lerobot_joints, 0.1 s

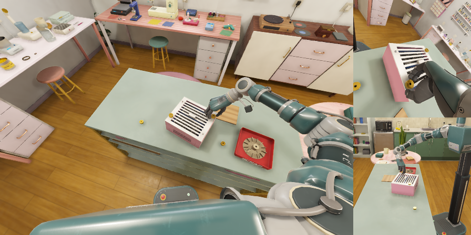R joints 51 59 -68 82 110 -66 -84, 492 -252 132, 1 0 -100, -3 100 0, 31, tips 15 24 124, 24 70 125, 6 70 125, -10 40 66, -21 39 60. Torso joints 832. Base. Head -5 58. Camera 122 -12 738, 53 -4 -85, -9 -100 0
{"j1.pos": 50.7, "j2.pos": 58.8, "j3.pos": -67.8, "j4.pos": 81.6, "j5.pos": 110.5, "j6.pos": -66.4, "j7.pos": -83.8, "grip.pos": 33, "thumb_x.pos": 14.7, "thumb_y.pos": 23.7, "thumb_z.pos": 124.1, "index_x.pos": 24.0, "index_y.pos": 70.0, "index_z.pos": 125.5, "middle_x.pos": 5.8, "middle_y.pos": 70.0, "middle_z.pos": 124.8, "ring_x.pos": -9.9, "ring_y.pos": 40.3, "ring_z.pos": 65.9, "little_x.pos": -21.1, "little_y.pos": 38.9, "little_z.pos": 59.8, "t1.pos": 831.7, "forward.pos": 0.0, "left.pos": 0.0, "turn_left.pos": 0.0, "pan.pos": -4.9, "tilt.pos": 58.0}

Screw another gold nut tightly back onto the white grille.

{"j1.pos": 55.6, "j2.pos": 51.1, "j3.pos": -69.8, "j4.pos": 72.6, "j5.pos": 108.1, "j6.pos": -84.7, "j7.pos": -105.6, "grip.pos": 32, "thumb_x.pos": 14.7, "thumb_y.pos": 23.4, "thumb_z.pos": 124.1, "index_x.pos": 24.0, "index_y.pos": 70.0, "index_z.pos": 125.5, "middle_x.pos": 5.8, "middle_y.pos": 69.3, "middle_z.pos": 124.8, "ring_x.pos": -10.0, "ring_y.pos": 40.3, "ring_z.pos": 65.8, "little_x.pos": -21.5, "little_y.pos": 39.5, "little_z.pos": 59.7, "t1.pos": 832.1, "forward.pos": 0.0, "left.pos": 0.0, "turn_left.pos": 0.0, "pan.pos": -4.8, "tilt.pos": 57.8}
